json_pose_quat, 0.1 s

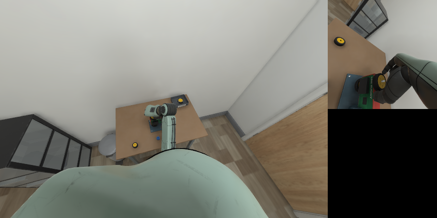R 457 297 151, 33 8 -94, -17 99 3, 42, tips 20 14 149, 19 98 150, 8 53 82, -13 50 73. Base. Head 26 54. Camera 96 32 854, 53 26 -81, 44 -90 0
{"arm": {"position": [0.457, 0.297, 0.151], "rotation": [0.172, -0.081, 0.981, 0.029], "gripper": 0.042, "thumb": [0.020, 0.014, 0.149], "index": [0.019, 0.098, 0.150], "middle": [0.008, 0.053, 0.082], "ring": [-0.013, 0.050, 0.073]}, "base": [0.000, 0.000, 0.000], "head": [0.452, 0.943]}

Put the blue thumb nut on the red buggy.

{"arm": {"thumb": [0.020, 0.015, 0.149], "middle": [0.008, 0.052, 0.088], "ring": [-0.013, 0.049, 0.079]}, "head": [0.451, 0.942]}
